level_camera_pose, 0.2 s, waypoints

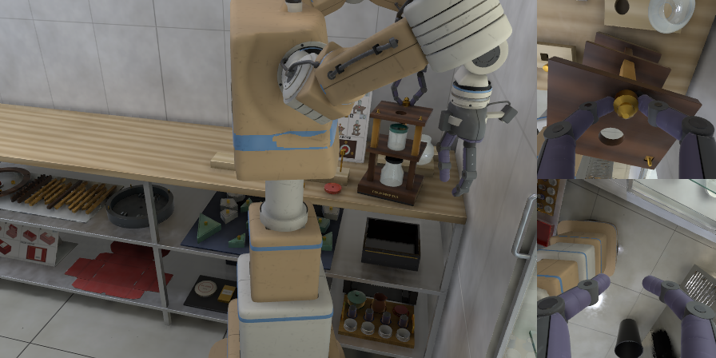R 324 417 727, 0 100 0, 10 0 -99, 33, tips 0 -25 146, 0 24 147. L 449 538 1462, -3 100 -9, 99 2 -12, 20, tips 0 18 145, 0 -18 146. Base. Camera 838, 0 49 87, 100 0 0
R581604432500600500510500401033t500500500i500500500 L612634616497600491599502488020t500500500i500500500 B500500500

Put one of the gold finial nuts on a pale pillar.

Rt500499500 L612634615493600493584502445004t500491497i500514495
